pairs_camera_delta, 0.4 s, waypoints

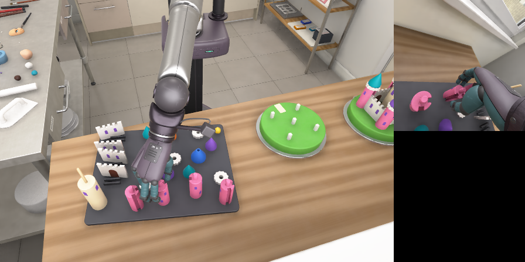R -89 139 668, 1 65 76, -44 68 -58, 46, tips 15 16 124, 24 77 125, 6 78 125, -10 40 66, -21 39 60. Camera 678, -1 -65 -76

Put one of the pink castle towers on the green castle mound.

position x=+0 y=+0 z=+0 grip=-10 thumb thumb_x=+0 thumb_y=+5 thumb_z=+0 index index_x=+0 index_y=-5 index_z=+0 middle middle_x=+0 middle_y=-5 middle_z=+0 ring ring_x=+0 ring_y=+0 ring_z=+0 little little_x=+0 little_y=+0 little_z=+0
